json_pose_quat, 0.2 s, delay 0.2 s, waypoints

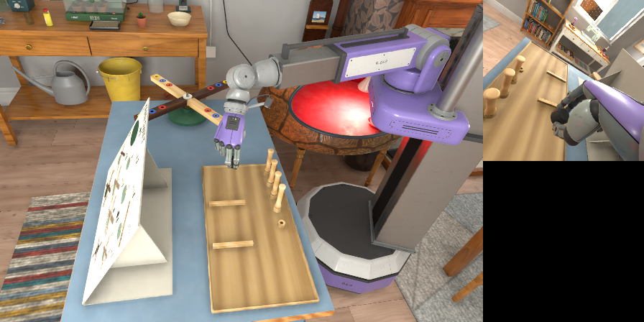R 565 502 114, 0 0 -100, -7 100 0, 24, tips 15 28 122, 24 66 123, 6 67 123, -8 28 65, -17 31 56. Camera 427 1177 730, 13 -73 -67, -97 -24 8
{"arm": {"position": [0.565, 0.502, 0.114], "rotation": [0.002, 0.036, -0.999, -0.001], "gripper": 0.024, "thumb": [0.015, 0.028, 0.122], "index": [0.024, 0.066, 0.123], "middle": [0.006, 0.067, 0.123], "ring": [-0.008, 0.028, 0.065], "little": [-0.017, 0.031, 0.056]}}

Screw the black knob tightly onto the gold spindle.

{"arm": {"position": [0.639, 0.425, 0.131], "rotation": [0.002, 0.027, -1.000, 0.000], "gripper": 0.010, "thumb": [0.017, 0.048, 0.114], "index": [0.023, 0.055, 0.120], "middle": [0.005, 0.056, 0.119], "ring": [-0.008, 0.028, 0.063], "little": [-0.016, 0.031, 0.057]}}
